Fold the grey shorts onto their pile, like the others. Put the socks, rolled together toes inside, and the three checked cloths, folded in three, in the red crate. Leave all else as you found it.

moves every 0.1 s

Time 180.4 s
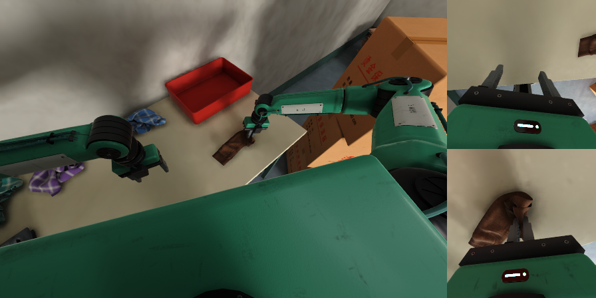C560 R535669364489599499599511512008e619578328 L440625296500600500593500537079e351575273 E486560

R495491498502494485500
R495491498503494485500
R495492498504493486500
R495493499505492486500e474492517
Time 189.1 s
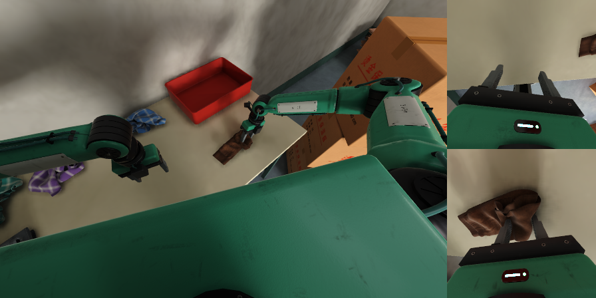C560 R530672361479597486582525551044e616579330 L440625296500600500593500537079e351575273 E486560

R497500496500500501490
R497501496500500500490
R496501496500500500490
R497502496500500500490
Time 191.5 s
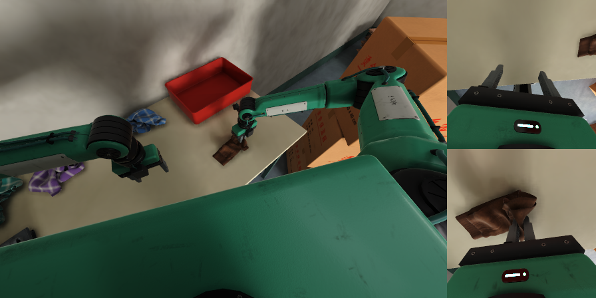C560 R524667357501600501582498557011e607576337 L440625296500600500593500537079e351574273 E486560

R496492496510496487500
R496492495510496488500
R496493495510497488500
R495493495510497488500
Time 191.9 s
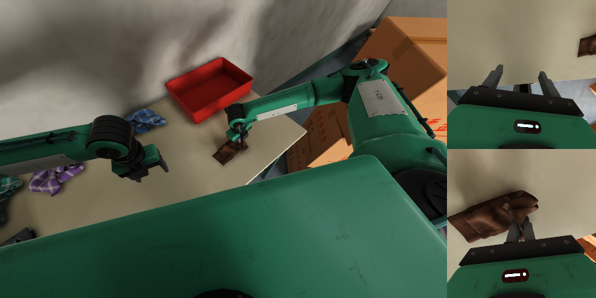C560 R522664355519597516576475560011e598574342 L440625296500600500593500537079e351574273 E486560

R494494495510497488500
R494495494510496488500
R495496494511496488500
R495498493511497488500
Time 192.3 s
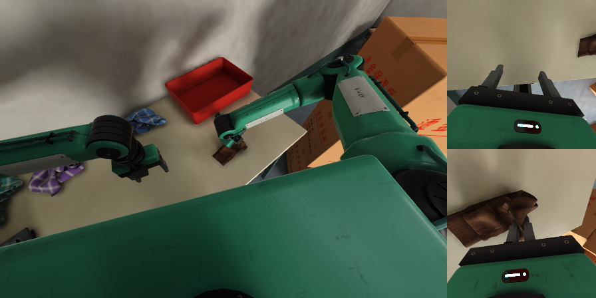C560 R520663353535588532566453558011e585574347 L440625296500600500593500537079e351574273 E486560

R494499493511498488500
R494500493511498488500e462504506
R495501492511497489500
R495501491511497489500
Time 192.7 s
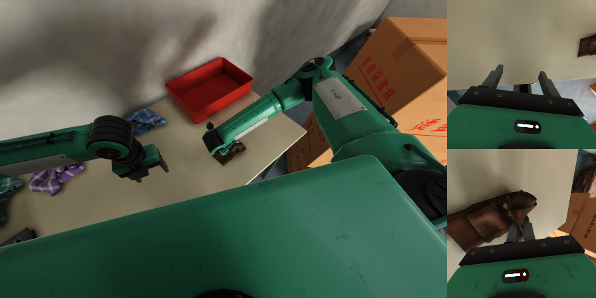C560 R517663351547577544556436552011e569577350 L440625296500600500593500537079e351575273 E486560

R495502491510498490500
R495503492509498491500
R497502494506498493500
R498501496504499496500
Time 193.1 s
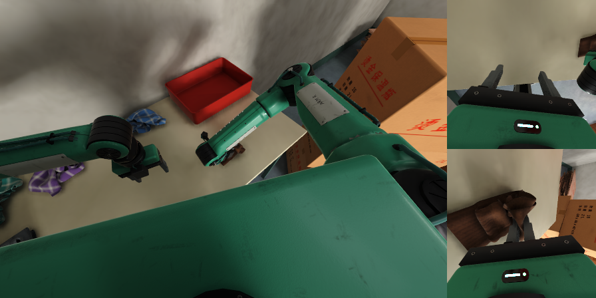C560 R515664348555563555544422545010e557581349 L440625296500600500593500537079e351575273 E486560

hold
hold
hold
hold
R500499498499500501510
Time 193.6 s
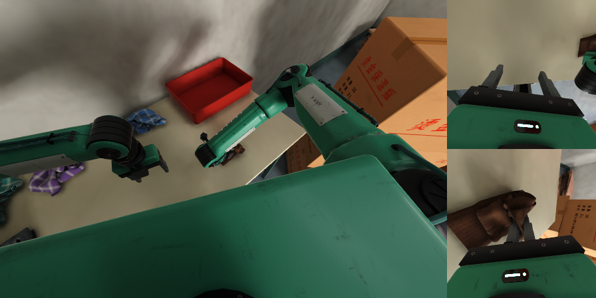C560 R515665348555562556544422544010e556582349 L440625296500600500593500537079e351575273 E486560

R499498497498500502526
R499498497498500502500
R499498497498500502500
R499499498
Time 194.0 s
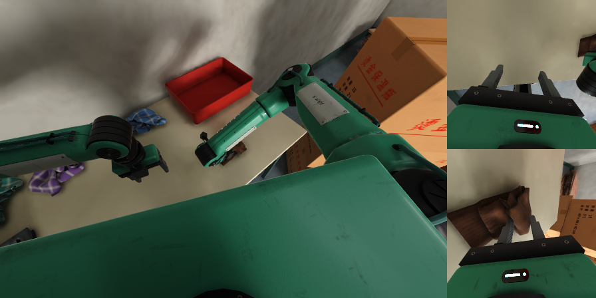C560 R514664347553565554546424546036e557581349 L440625296500600500593500537079e351575273 E486560

hold
hold
hold
R498498497499500501500
R495497493498500502500
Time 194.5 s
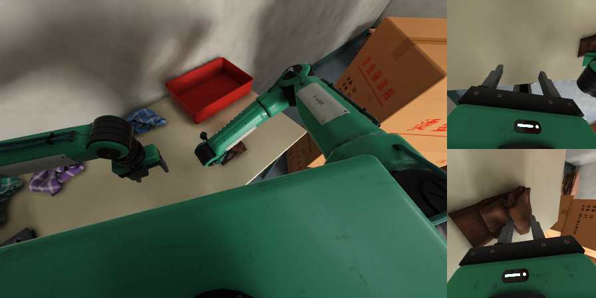C560 R513664346553566553547425547036e557581349 L440625296500600500593500537079e351575273 E486560

R491494489497500502500e491491502
R488492485496500503504e485484503
R489489487495500505500
R493488490493500507511
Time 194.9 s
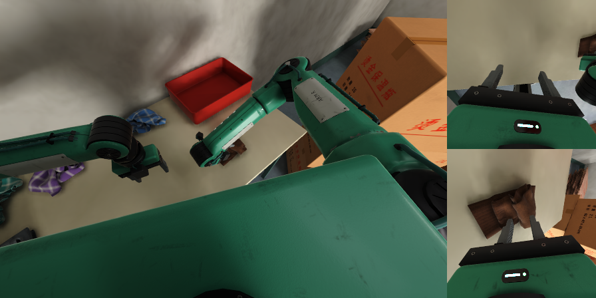C560 R509661341549572549550430551036e554577350 L440625296500600500593500537079e351575273 E486560

R498485496490500510500
R502483500488500512518
R504483503487500513500
R505485504486500513506
